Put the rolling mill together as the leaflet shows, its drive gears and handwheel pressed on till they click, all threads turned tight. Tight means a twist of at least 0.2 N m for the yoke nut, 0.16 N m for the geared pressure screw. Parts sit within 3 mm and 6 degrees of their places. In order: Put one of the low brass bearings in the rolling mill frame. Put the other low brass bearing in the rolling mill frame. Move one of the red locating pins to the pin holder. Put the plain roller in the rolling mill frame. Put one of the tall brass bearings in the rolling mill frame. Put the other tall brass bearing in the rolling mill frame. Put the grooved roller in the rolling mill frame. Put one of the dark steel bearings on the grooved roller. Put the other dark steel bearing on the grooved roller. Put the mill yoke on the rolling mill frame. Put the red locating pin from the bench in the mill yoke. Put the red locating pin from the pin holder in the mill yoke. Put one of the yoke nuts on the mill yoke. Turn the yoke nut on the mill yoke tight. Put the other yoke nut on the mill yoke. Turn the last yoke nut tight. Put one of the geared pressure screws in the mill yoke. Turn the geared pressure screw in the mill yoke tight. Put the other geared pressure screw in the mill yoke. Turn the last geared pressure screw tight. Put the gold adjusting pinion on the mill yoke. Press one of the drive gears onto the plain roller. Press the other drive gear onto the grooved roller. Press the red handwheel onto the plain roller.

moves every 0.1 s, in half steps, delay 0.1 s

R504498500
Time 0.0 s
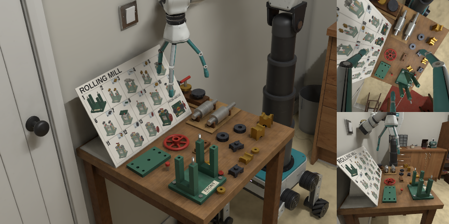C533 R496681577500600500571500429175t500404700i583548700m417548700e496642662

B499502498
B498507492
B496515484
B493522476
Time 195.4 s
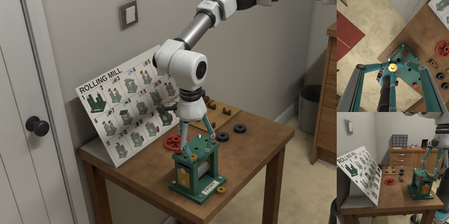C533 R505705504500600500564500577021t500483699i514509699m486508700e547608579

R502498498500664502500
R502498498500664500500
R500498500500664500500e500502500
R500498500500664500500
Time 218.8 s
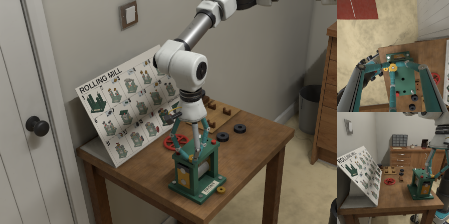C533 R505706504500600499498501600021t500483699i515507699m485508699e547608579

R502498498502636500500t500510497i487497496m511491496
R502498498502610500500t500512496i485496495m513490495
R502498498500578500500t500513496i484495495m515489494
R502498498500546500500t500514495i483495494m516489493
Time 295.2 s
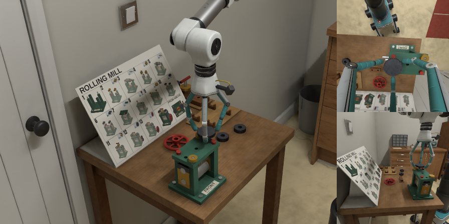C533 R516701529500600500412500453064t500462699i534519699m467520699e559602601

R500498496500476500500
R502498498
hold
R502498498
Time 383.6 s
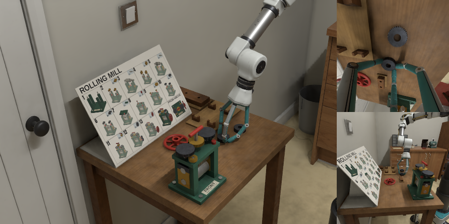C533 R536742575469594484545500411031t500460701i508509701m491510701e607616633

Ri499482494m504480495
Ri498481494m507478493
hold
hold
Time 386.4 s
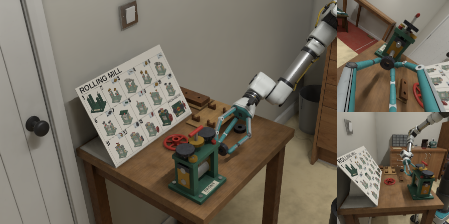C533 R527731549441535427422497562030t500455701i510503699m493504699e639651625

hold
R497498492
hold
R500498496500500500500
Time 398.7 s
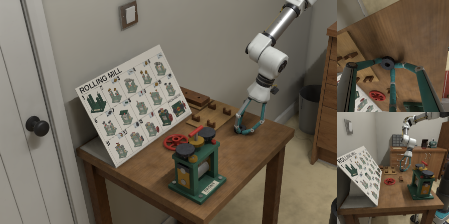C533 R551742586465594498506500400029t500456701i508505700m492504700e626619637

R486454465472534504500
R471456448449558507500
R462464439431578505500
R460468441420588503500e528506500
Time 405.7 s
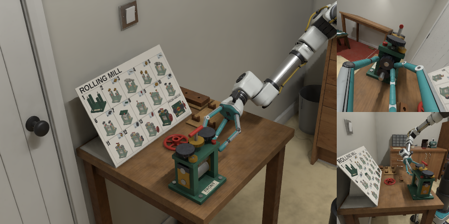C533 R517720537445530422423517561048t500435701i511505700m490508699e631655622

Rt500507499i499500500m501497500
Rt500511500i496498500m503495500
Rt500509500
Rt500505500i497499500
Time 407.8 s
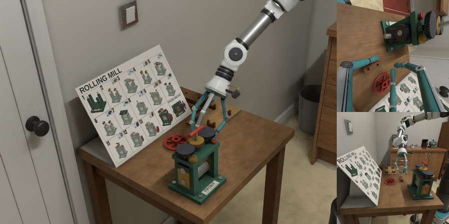C533 R508722558454578456417445490040t500443700i509505700m491506699e603618632

R479500511556458504500e359356446
R475500516564448502500e353352422
R468500522578434499500e366384413
R460502527587420494500e393446421
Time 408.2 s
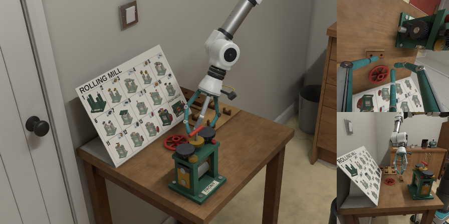C533 R505724561462588472427453451040t500443700i509505700m491506699e581597622

R456504529589410488500e418504434
R452504529581412482500e435542447
R452508529572418477500
R458508525556434476500
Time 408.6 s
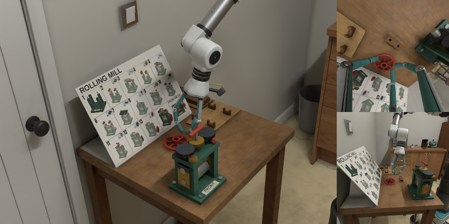C533 R498726568476597499459489410040t500443700i509505700m491506699e569598612

R462506521544448479500
R473504514527468486500
R485502507515482493500
hold
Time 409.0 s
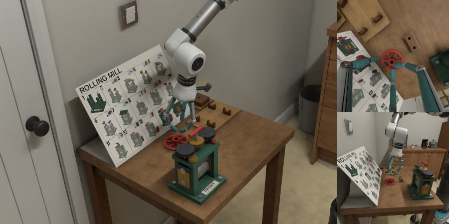C533 R493727572484598513480509402040t500443700i509505700m491506699e562600604

hold
hold
Re511530513
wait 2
Rt500505500i508505500m492504500
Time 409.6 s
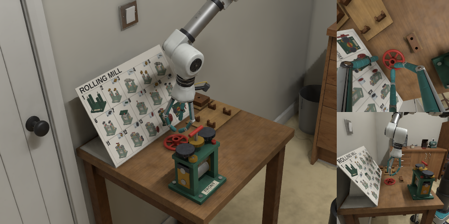C533 R493727572484598513481510402040t500443700i509505700m491506699e561600604

Rt500520500i511506500m489506500
Rt500519500i511506500m488507500
Rt500518500i507504500
Rt500513500
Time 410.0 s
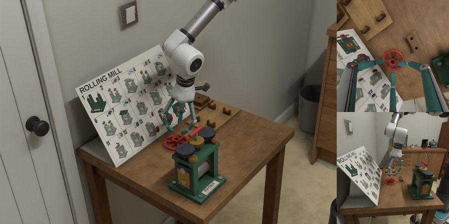C533 R493727572484598513481510402044t500465700i521512700m478513700e561600604

hold
hold
hold
hold
R498528504e511548511
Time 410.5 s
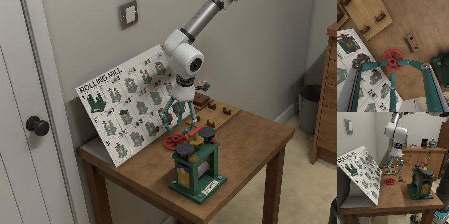C533 R493727572484598513481510402040t500474700i523513700m477513700e561600604

R495556508
R493578512502502500500
R491574511
R494552506
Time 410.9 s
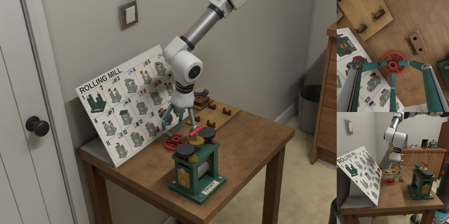C533 R492737574485598514481511402040t500474700i523513700m477513700e561610603

hold
hold
hold
R500500496
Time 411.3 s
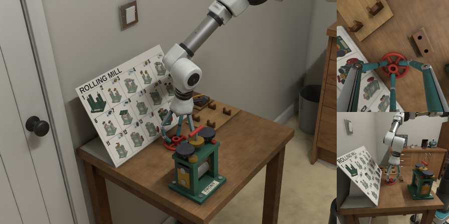C533 R492741575484598514481511402040t500474700i523513700m477513700e561613602

hold
Rt500504500i497498500m502499500
Rt500510500i492496500m507496500
Rt500512500i489494500m510494500
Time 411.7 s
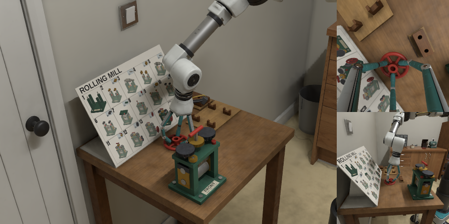C533 R491741575484598514481511402036t500476700i521512700m478513700e561613602

Rt500506500i495497500m509495500
Rt500503499i497498498m502499499
Rt500513495i484491493m514492494
Rt500522491i472484488m525485488
Ri474484489
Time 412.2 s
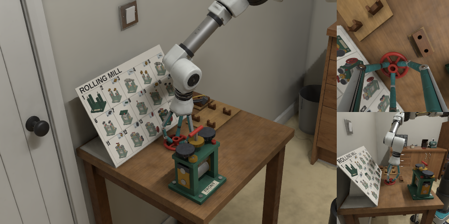C533 R492741575484598514481511402024t500484699i517510699m484510699e561613602

Rt500519493
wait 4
R502494498
hold
hold
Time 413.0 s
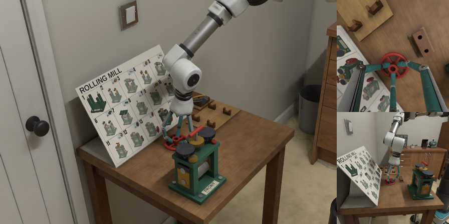C533 R492741575484598514481511402023t500484699i516510699m484510699e561613602

hold
R504472494
R509448493496504502500
R525418486479522513500
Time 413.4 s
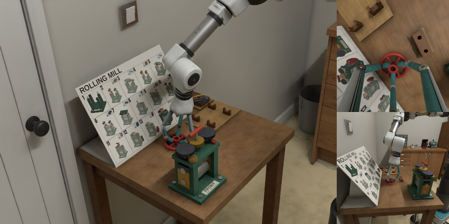C533 R492738574484598513480510402023t500484699i517510699m484510699e562611603

R546404479458546523500t500520492i473484488m525483488
R566416470436568530500t500523491i469483486m529481486e630476623
R579440463418580530500t500525490i466481484m532479484e656506625
R581466461404584524500t500526490i465480483m534479483e669542612
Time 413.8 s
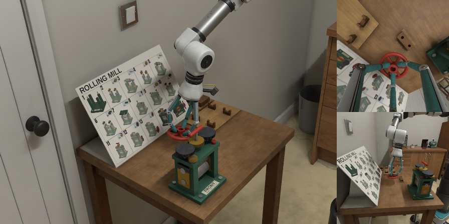C533 R498727570474597497458486410023t500485699i516510699m484510699e572606615

R579484461397584517500
R569492465401576509500
R560496472408566502500
R552498477416556498500e657612527
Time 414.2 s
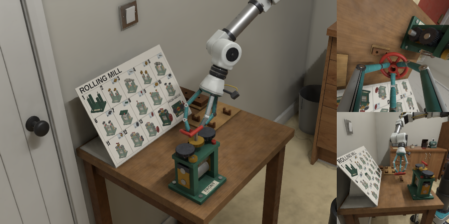C533 R510724561456581460428442461023t500485699i515510699m484510699e603617632

R545502483420548493500e650616510
R543504487424542491500e637612495
R545506487425538489500e627604485
R551510481417536484500e616598476
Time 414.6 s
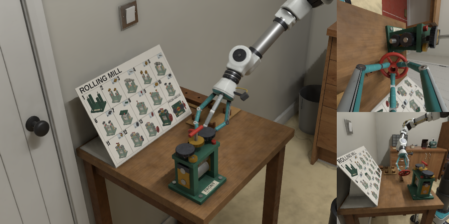C533 R516723556449562441421440505023t500485699i515510699m483509699e623633633

R560512472407536478500
R569522465400532473500i468479484
R575536457396528469500
R563544456414520474500
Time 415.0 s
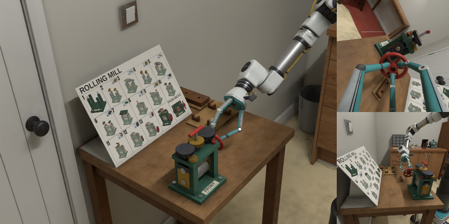C533 R524724551445539426418460540023t500485699i515510699m483509699e634644629

R539542463443512482500
R512530471
R500518478
R497508484496502500500
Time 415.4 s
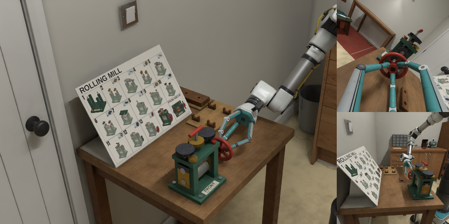C533 R530730545443520420418483555023t500485699i515510699m483509699e638656622

R499502492
Rm536481482
hold
hold
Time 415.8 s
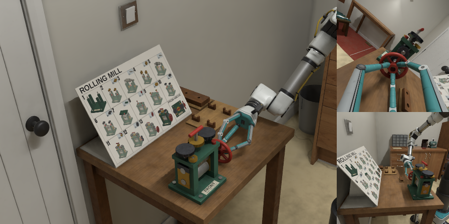C533 R529731544442520421418483555023t500485699i515510699m484510699e638657621

hold
R502496496498502502500
R504496496492506505500
R504496496489508507500
R504498496491506507500
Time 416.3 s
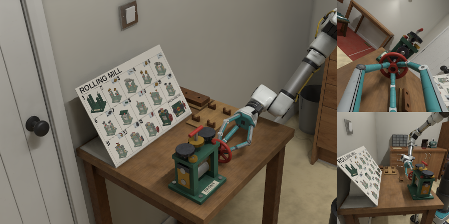C533 R529730544441517421419484557022t500485699i515510699m484510699e638658620

hold
R498498494
R495496490
R495496488
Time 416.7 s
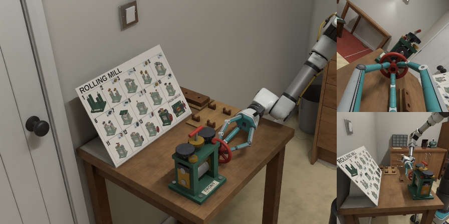C533 R529730544439513422421483559022t500485699i515510699m484510699e640660619

R495496488
R495496488
R495496490
R495496490
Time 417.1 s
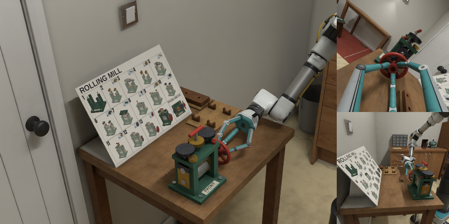C533 R528730542439513422421483559022t500485699i515510699m484510699e639661618

R495496490
R495496490
R495496490
R495496490
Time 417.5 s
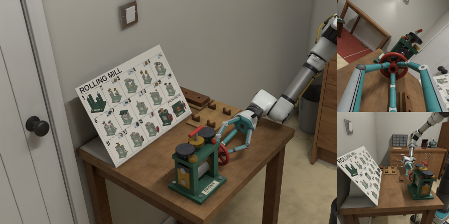C533 R527730541439514422421483559022t500485699i515510699m484510699e638662618

R495496490
hold
Rt499525491i468478484
hold
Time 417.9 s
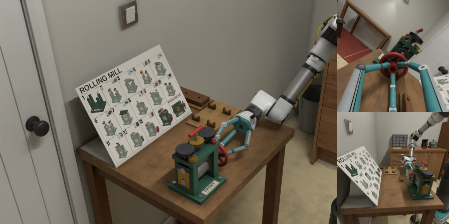C533 R526730540439514422421483559022t500485699i515510699m483510699e638662617

hold
R500496494
R497496492
R495496490
R493496487
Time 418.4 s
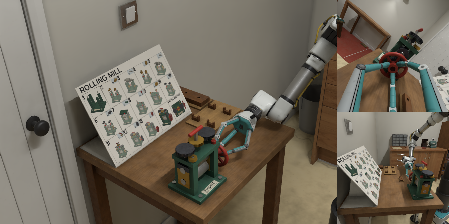C533 R526730540439513422421483559022t500485699i515510699m484510699e637663617

R493496485
R493496485
R493496485
R493496487
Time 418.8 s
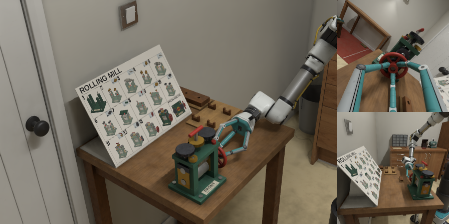C533 R525730538439513422421483559022t500485699i515510699m484510699e636664616

R493496487
hold
R497494492
R500494494
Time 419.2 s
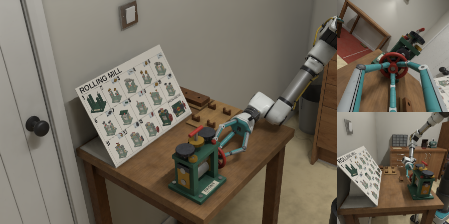C533 R524730538439514422421483559022t500484699i515510699m484510699e636664616

R502494496
hold
Rt499525490i468479484m536480481
hold
hold
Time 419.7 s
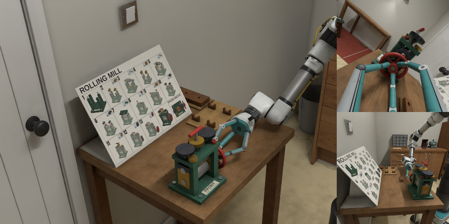C533 R524730538439513422421483559023t500484699i515510699m483510699e636664616

R500496496t500513496i483489494m519489493
Rt500500501i500500501m500500501
Rt500499500i501500500m499501500
Rt500499500i501500500m499501500
Rt500499499i502501499m500501499
Rt500498500i503501500m499501500
Rt500492500i507502500m496503500
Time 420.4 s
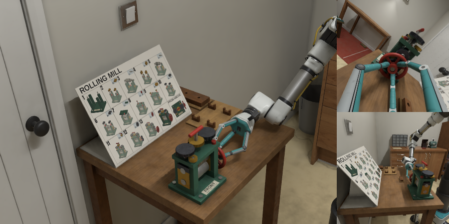C533 R524730538439513422421483559028t500482699i516511700m480511700e636664616

R502498498t500491500m496503500
Rt500494500i503501500m498501500
Rt500499500i503501500
Rm501499500
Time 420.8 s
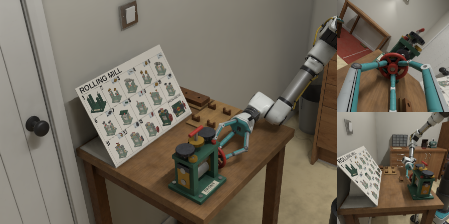C533 R524730538439513422421483559039t500474699i521513699m478513699e636664616

Ri504501501
Ri504501501
hold
Ri504501501
Ri505501501
hold
R510496507t500494501i511505501m494503500
R522492524t500489500i518509500m490506500
R533472538t500484500i525513500m486508500
R541442549t500484500i527515499m485508500
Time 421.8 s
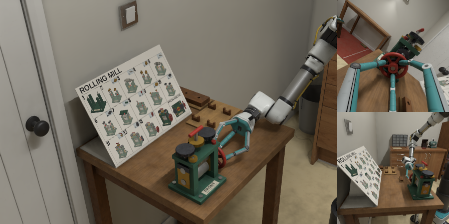C533 R526730540439513422421483559058t500465699i532518699m470517700e638662618

R539404545t500483500m485509500
R532372536t500487500i505504500m488507500
R524354526i498500501
R523352522i496498501
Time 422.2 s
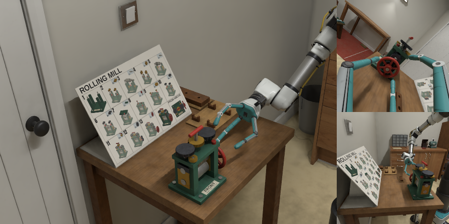C533 R531715547439514422421483559101t500445699i552530699m453527700e646648626

R521370519
R519400515
R513432511
R508460505
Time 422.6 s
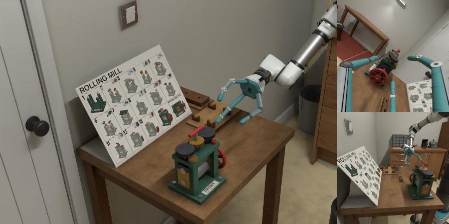C533 R534698550439514422421483559100t500444699i549528700m451528700e650637631

R504478502
hold
R502494498
hold
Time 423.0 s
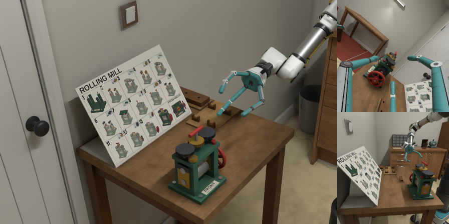C533 R535693551439513422421483559100t500444699i549528700m451528700e651633632

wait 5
R502500496
hold
hold
hold
hold
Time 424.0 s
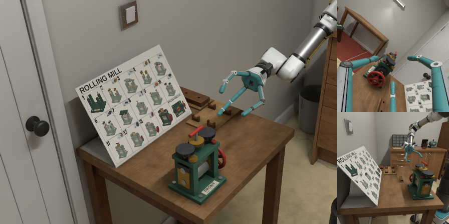C533 R535693551439513422421483559100t500444699i549528700m451528700e651634632

hold
hold
hold
hold
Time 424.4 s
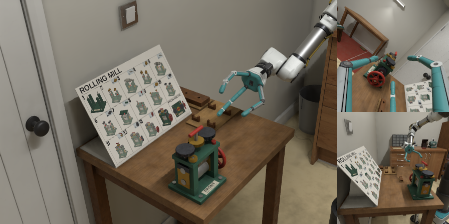C533 R535693551439513422421483559100t500444699i549528700m451528700e651634632

hold
hold
hold
hold
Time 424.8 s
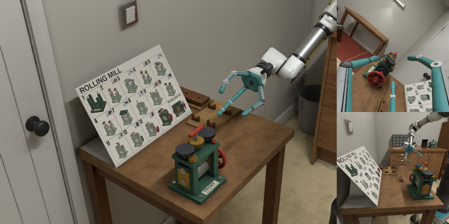C533 R535693551439513422421483559100t500444699i549528700m451528700e651634632

done
